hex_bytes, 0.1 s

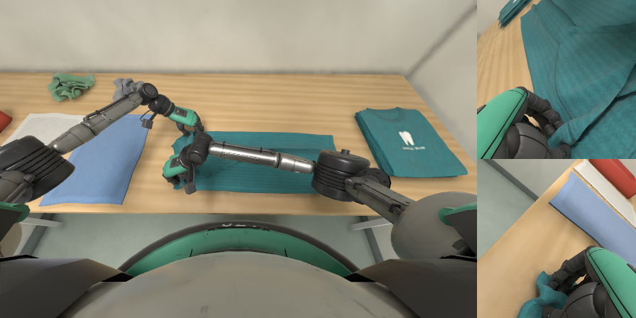R -204 538 215, -1 100 0, -100 -1 1, 19, tips 14 27 125, 21 62 126, 4 61 126, -13 57 122, -28 60 109. L -194 539 422, 1 100 1, -100 1 0, 17, tips 15 -30 125, 21 -63 125, 4 -62 125, -13 -56 122, -28 -66 110. Base. Head 0 57. Camera 1357, 0 87 49, 100 0 0

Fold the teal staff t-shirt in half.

8027EC804800800800ED07FE81B8038017E68018007EE8068007E88017FF7EC8008067E9800800800800E878007EB7FA8008177FB8008107FA8008177FA7FF81C800800800800800800
